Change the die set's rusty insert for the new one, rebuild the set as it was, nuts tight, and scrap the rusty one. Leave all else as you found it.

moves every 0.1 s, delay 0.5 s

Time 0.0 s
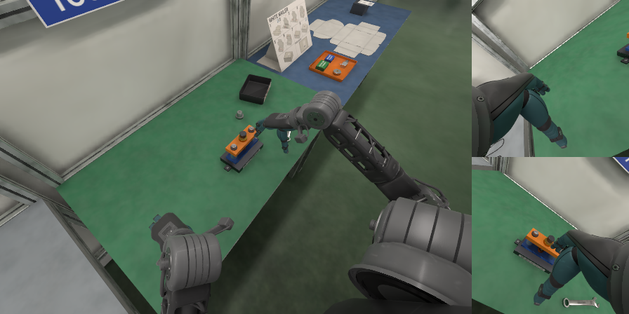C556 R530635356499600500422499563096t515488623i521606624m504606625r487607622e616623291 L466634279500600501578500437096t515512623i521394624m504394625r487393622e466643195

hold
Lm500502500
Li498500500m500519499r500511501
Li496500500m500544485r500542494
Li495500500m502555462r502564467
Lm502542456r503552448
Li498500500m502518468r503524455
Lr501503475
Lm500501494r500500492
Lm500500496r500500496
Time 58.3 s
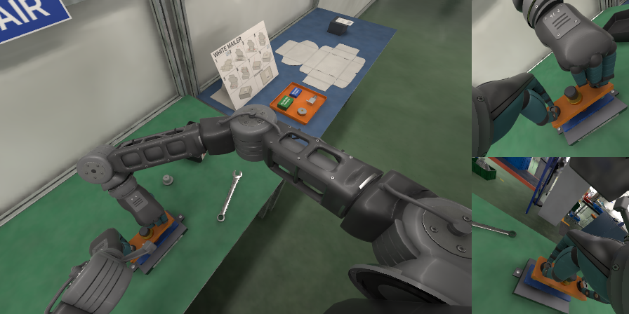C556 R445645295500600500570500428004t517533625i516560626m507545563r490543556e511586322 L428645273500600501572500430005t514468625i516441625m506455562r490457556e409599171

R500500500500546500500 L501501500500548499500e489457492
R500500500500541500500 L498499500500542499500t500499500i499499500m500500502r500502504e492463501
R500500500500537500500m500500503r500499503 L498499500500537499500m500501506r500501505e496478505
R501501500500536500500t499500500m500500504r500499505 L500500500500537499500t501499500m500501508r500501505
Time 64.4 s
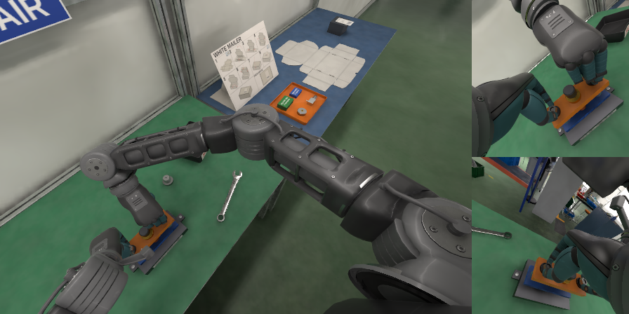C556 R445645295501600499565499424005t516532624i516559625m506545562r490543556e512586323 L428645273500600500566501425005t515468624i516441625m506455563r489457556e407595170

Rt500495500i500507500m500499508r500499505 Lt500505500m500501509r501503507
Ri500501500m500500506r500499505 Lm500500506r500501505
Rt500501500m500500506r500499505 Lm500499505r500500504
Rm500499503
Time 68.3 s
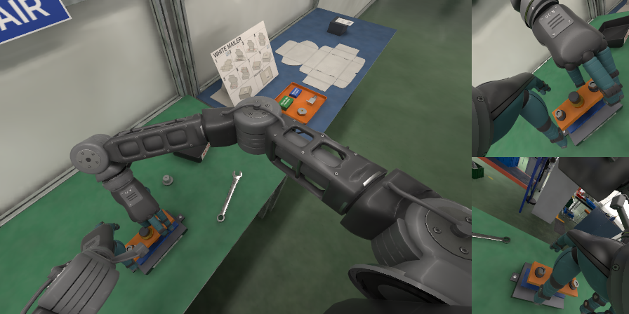C556 R445637295500600500564500424096t515488623i524603625m506606625r490541566e512582324 L429637273500600500566500425096t516512623i524395624m506394625r490460566e406592171

R510498513500519500500i500496500m500495500e526497515 L508501510501496500500i500504500m500505500
R510498513500519500500i500496500e527498514 L509501512501495501500t500495500i500501500m500501500
R510498513500519500500t500502500i500499500 L510502513501494501500t500499500i500502500m500502500
R510498513500519500500t500507500i500497500m500496500r500500499 L510502512500494501500t500495500i500502500m500503500r500500499
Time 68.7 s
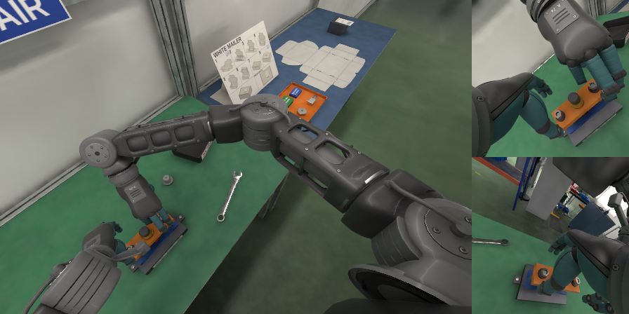C556 R448636298500600500551500414073t515504624i524592625m506593625r490541566e520583329 L429637274500600500568500427074t515496624i524408625m506407625r490460566e407593173

R510498512500519500500t500499500i500499500m501500500r500500501 L509502511500495500500t500501500i500501500m500501500r501500500
R509498512500520500500t500498500m500501500 L507502508500496500500t500501500r501500500
R509498512500519500500 L505501506501497500500r500500501
R510498513500519500500t500499500e529495508 L503501505501498501500
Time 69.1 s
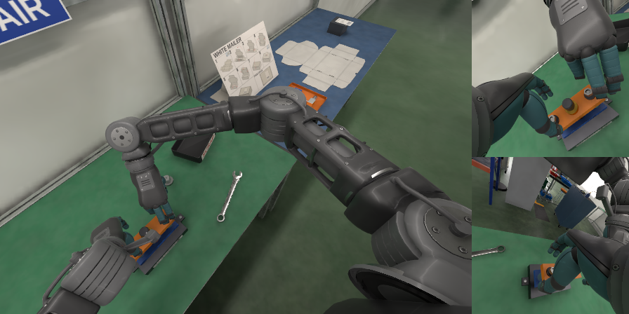C556 R452636303500600500525500403065t515507624i523587626m506587625r490541566e531582335 L433638278499600501573501432064t515492624i524413626m506413625r490460566e408595181

R510498513500519500500 L502501503
R510498513500519500500 L501500501500499500500
R510499512500519500500
R510499512500519500500 L500500500
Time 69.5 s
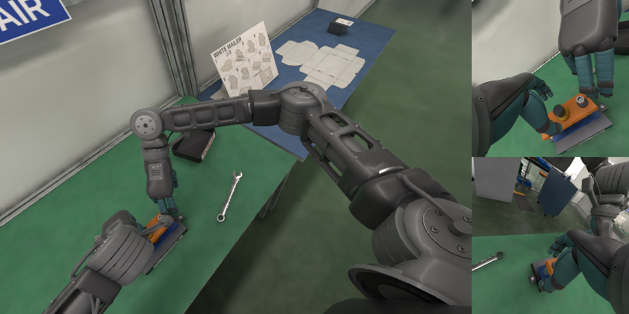C556 R456635308500600500497500400063t515508624i523586626m506586625r490540566e542582339 L436638282499600501578502437063t515492624i524414626m506414625r491460566e410596187

R510498512500519500500
R508498511500516500500
R506499508500513500500
R503499504500507501500
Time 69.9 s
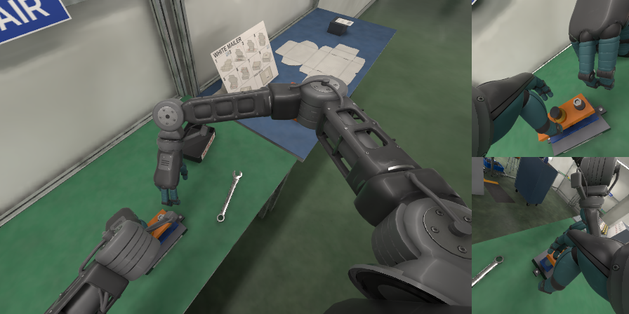C556 R460634314500600500469500405064t515507624i523586626m506587625r490541566e554580341 L437638284498600502579503438063t515493624i524414626m506414625r490460566e411597188

hold
R500500501500500500500
hold
hold
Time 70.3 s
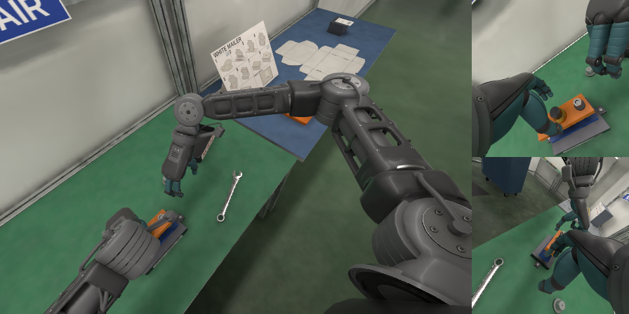C556 R464633318500600500446500416064t515507624i523586626m506587625r490541566e563579342 L437638284498600502579502438063t515493624i524414626m506414625r490460566e411597188

hold
L500504500t500497500i500501500m500502500r500500499
L500509500t500492500i500503500m500504500r500500498e500500500
L500516500t500497500i500501500m500502500r500500499
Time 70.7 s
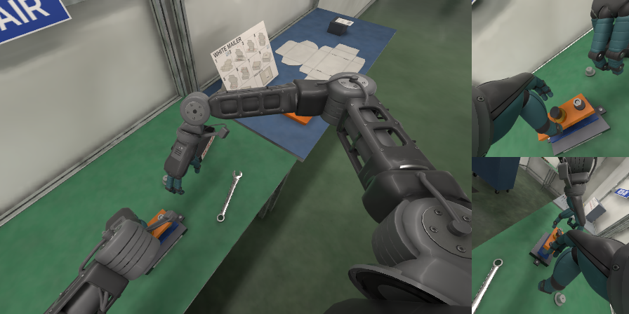C556 R465633319500600500443500418064t515507624i523586626m506587625r490541566e565579342 L437638284498600502579502438063t515493624i524414626m506414625r490460566e411597188

L500520500t500501500r500500501
L501520499m500499500r500500501
L500516500
L500512500
L500509500
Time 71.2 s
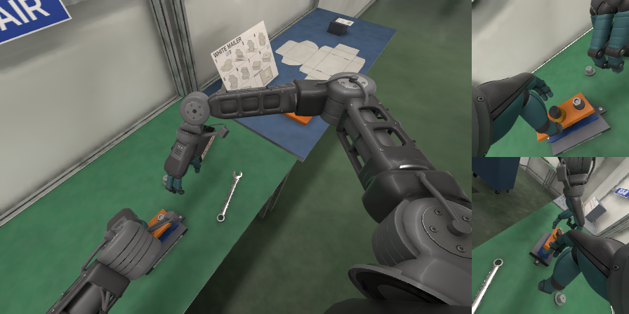C556 R465633319500600500443500418064t515507624i523586626m506587625r490541566e564579342 L437641284498600502579503438057t515488624i524416626m506417625r490460565e411597188

L500505500
hold
hold
L500500500
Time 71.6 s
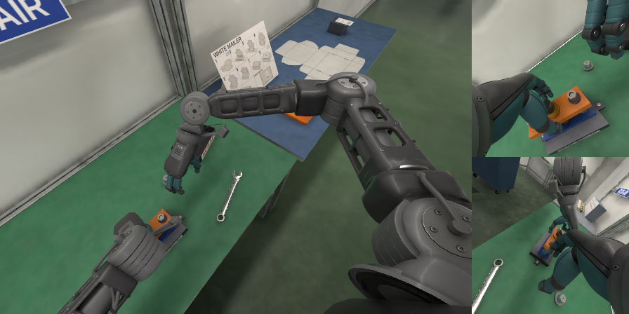C556 R465633319500600500443500418064t515507624i523586626m506587625r490541566e564579342 L437648284498600502579502438060t515490624i524416626m506416625r490460566e412600187

hold
hold
Lt500495500i500504500m500505500
hold
Lt500495500i500504500m500505500
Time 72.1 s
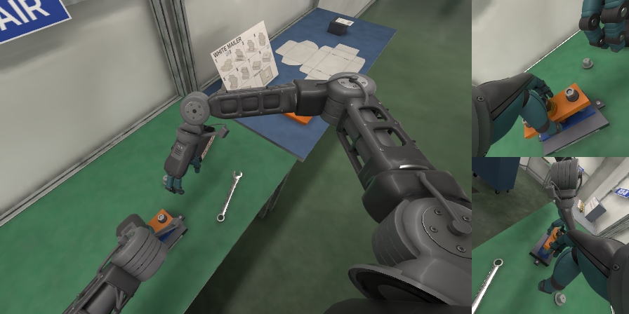C556 R465633319500600500443500418064t515507624i523586626m506587625r490541566e564579342 L437650284498600502579502438060t515491624i524416626m506416625r490460566e412601187

Lt500496500i500505500m500505500
Lt500501500i500505500m500505500
Li500505500m500505500
Li500505500m501500500
Li500506500m500499500
Lt500498500i500501500m500501500
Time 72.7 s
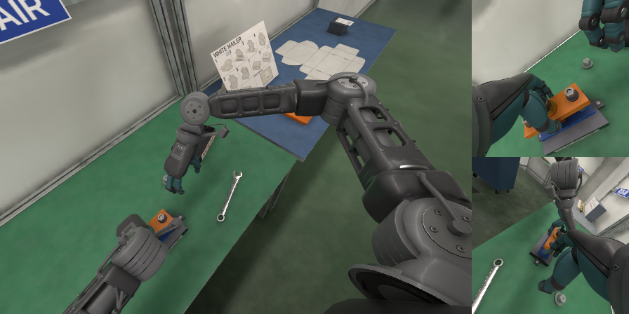C556 R465633319500600500443500418064t515507624i523586626m506587625r490541566e564579342 L437650284498600502579502438050t515486625i524420626m506422625r490460566e412601187

Lt501485498i499506498m500508498r500500499
Lt502473495i499512497m500514496r500500497
Lt503466492i498517496m499516495
Lm499516495r500500497
Lt503466491i498518496m499517494r500500497
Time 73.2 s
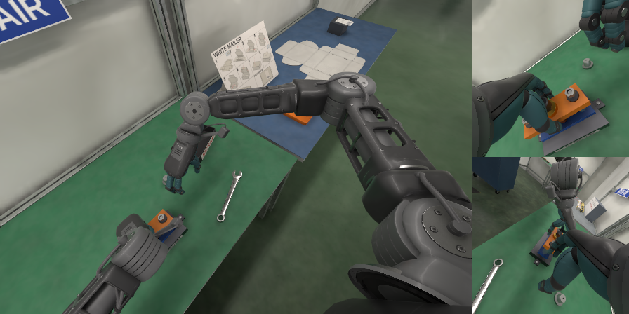C556 R465633319500600500443500418064t515507624i523586626m506587625r490541566e565579342 L437650284498600502579503439049t515488625i524425626m506424626r490460566e412601187

hold
Lr500500497
hold
L500498500r500499497
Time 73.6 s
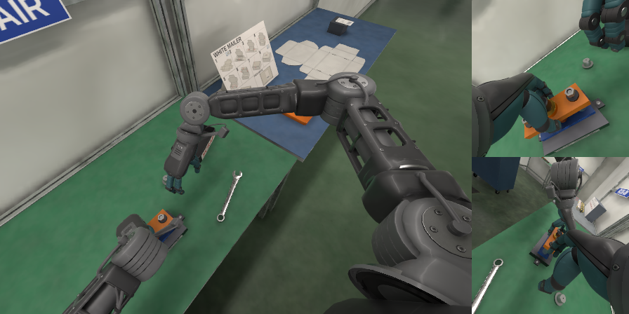C556 R465633319500600500443500418064t515507624i523586626m506587625r490541566e564579342 L437650284498600502579502438044t515485624i523426625m506426625r490460563e412601187

L500494500
L500490500
L500486500r500499498
L500487501
L500490501
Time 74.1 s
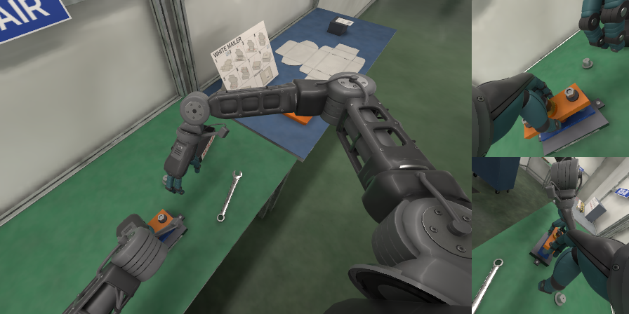C556 R465633319500600500443500418064t515507624i523586626m506587625r490541566e564579342 L437650284498600502579502438044t515485624i523426625m506426625r490459559e412601187

L500489501
Le498494501
hold
hold
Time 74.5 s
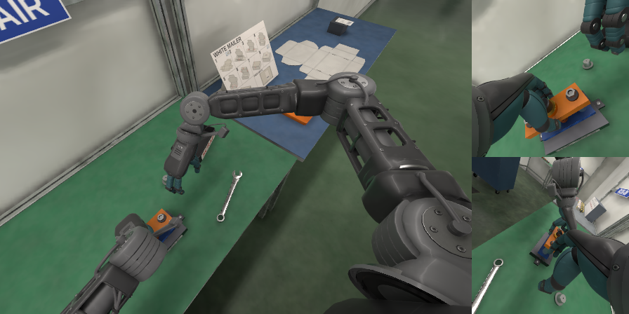C556 R465633319500600500443500418064t515507624i523586626m506587625r490541566e564579342 L437648283498600501579502438044t515484624i523426625m506425625r490458557e412600187

L500496501500500500500
hold
L499496501
hold
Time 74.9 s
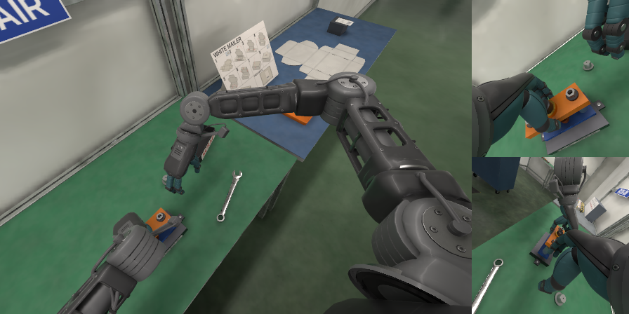C556 R465633319500600500443500418064t515507624i523586626m506587625r490541566e564579342 L437646283498600501579502438044t515485624i523426625m506426625r490458556e412599187

hold
hold
hold
L499496501
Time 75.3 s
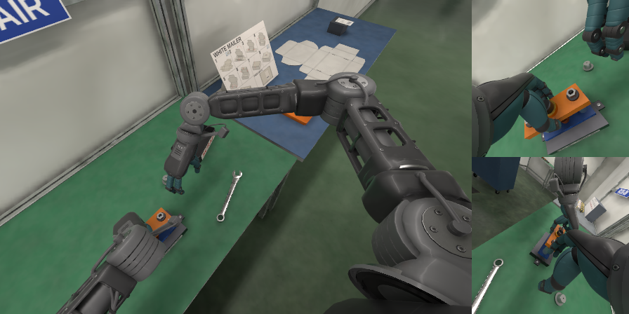C556 R465633319500600500443500418064t515507624i523586626m506587625r490541566e564579342 L437646283498600501579502438044t515485624i523426625m506426625r490458556e412599187

Lt502467491r500499500
L499496501
hold
hold
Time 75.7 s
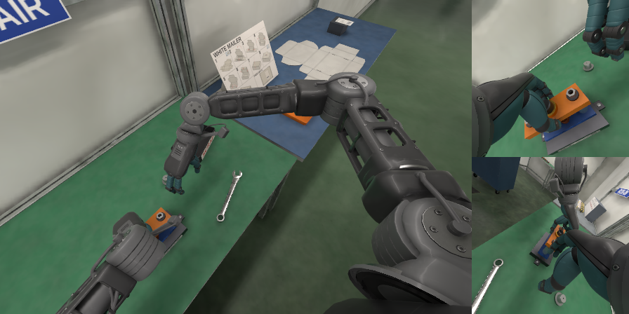C556 R465633319500600500443500418064t515507624i523586626m506587625r490541566e564579342 L437646284498600501579502438044t515485624i523426625m506426625r490458556e412599187

L499492501
R499500499500501500500 L499488500
R496500496500505500500 L499479500
R494501493500510500500 L499473500
R491502490500515500500e501496500 L498465499
R489503487500518501500e503493501 L496463496500500499500
R487502485500520501500e500495501 L490468489e492485489
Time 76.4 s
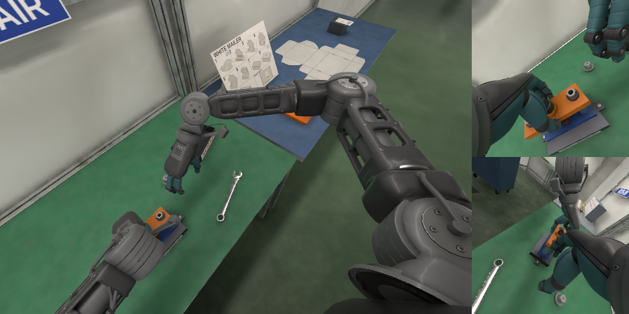C556 R465633319500600500442500418064t515507624i523586626m506587625r490541566e564579342 L437644284498600502579502438044t515485624i523426625m506426625r490457556e411599187

R488503485500520500500 L484477482e491488480
R487502485500520501500 L478484474e490489468
R488503485500520501500 L473492467e491493459
R488501485500520501500 L470495463e493493452
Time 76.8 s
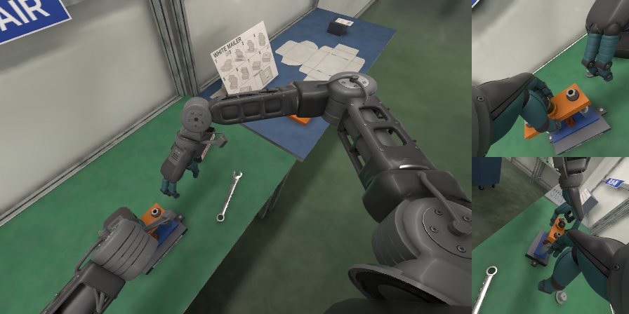C556 R461634315499600500428500431064t515507624i523586626m506587625r490541566e565578342 L436633283499600502579502438044t515485624i523426625m506426625r490457556e410594188

R487502485500520500500 L470497463e496493450
R487503486500521500500 L470497463e499492450
R488503486500521501500 L470497463e502490450
R488502486500521501500 L470497464e505489452
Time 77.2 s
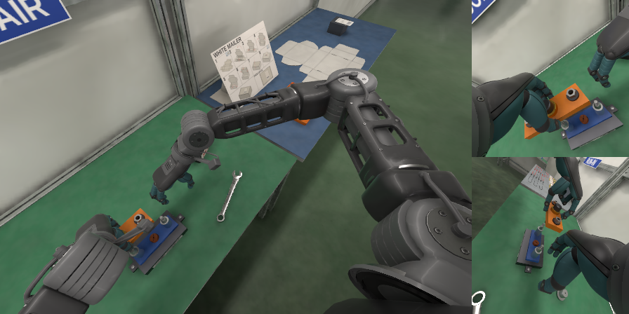C556 R456635309499600500411499455064t515507624i523586626m506587625r490541566e564577342 L428627272499600502579502438044t515485624i523426625m506426625r490457556e406590175

R488502485500520501500 L472497466e507488455
R487502485500520501500 L476496472
R487503486500520500500 L481496478
R487502486500520500500 L487496486
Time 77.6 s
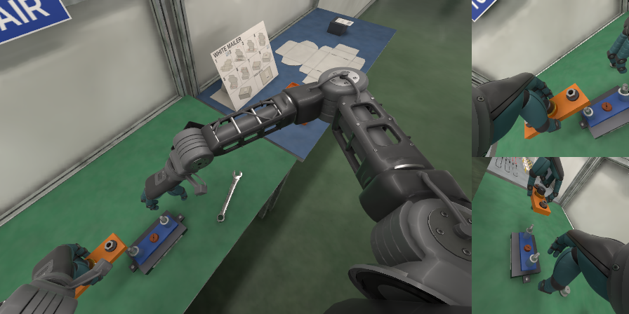C556 R451637302498600501401498483064t515507624i523586626m506587625r490541566e558577342 L415627257499600502579502438044t515485624i523426625m506426625r490457556e405587154

R488502486500520500500 L492496491
R488502485500521501500 L496496496t501467491
R488503485500521501500
R487503485500520501500
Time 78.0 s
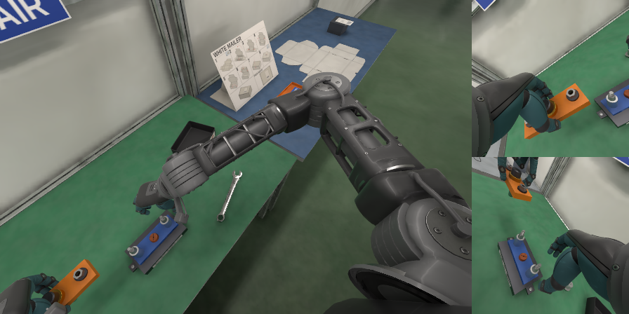C556 R446638296498600501401498512064t515507624i523586626m506587625r490541566e548580341 L405627244499600502579502438044t515485624i523426625m506426625r490457556e408583138

R487502486500519500500e467505485
R489502488500517500500e472504486
R492502491500513500500e479504488 L499497500
R496502495500507500500
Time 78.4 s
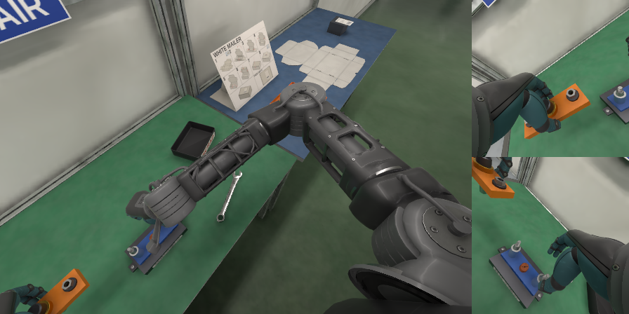C556 R441639290498600502409497541064t515507624i523586626m506587625r490541566e536584337 L403627242499600502579502438044t514485624i523426625m506426625r490457556e409583135

hold
hold
hold
hold
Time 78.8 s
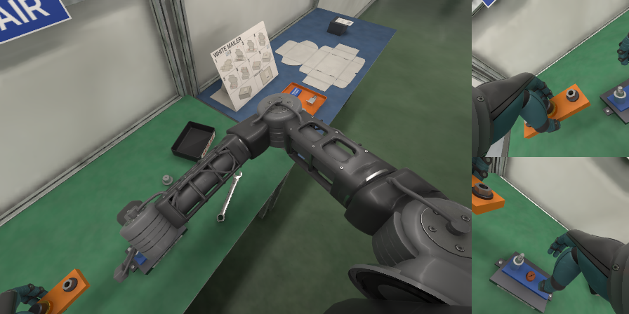C556 R437640285498600502421497562064t515507624i523586626m506587625r490541566e524587331 L403627242499600502579502438044t514485624i523426625m506426625r490457556e409583135

hold
hold
Lt503467491
R498499501
hold
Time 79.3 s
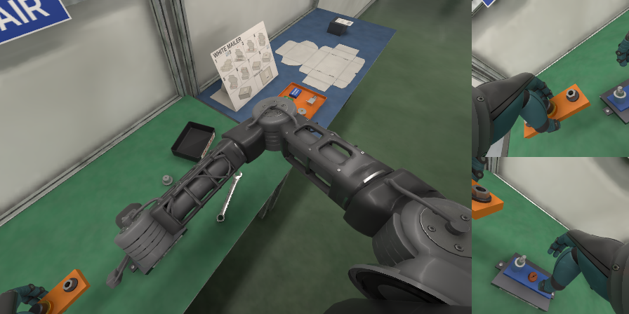C556 R437640284498600502422497563064t515507624i523586626m506587625r490541566e523587331 L403627242499600502579502438044t514485624i523426625m506426625r490457556e409583135

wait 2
R499505500t500502500i500499500m500499500
R499511500t500507500i500497500m500496500r500500498
R499522500t500502500i500499500m500499500r500500499 L499496500
R499531500t500507500i500496500m500496500r500500498 L499496500501500500500
R499537500t500498500i501500500m501500500r500500501e500516495
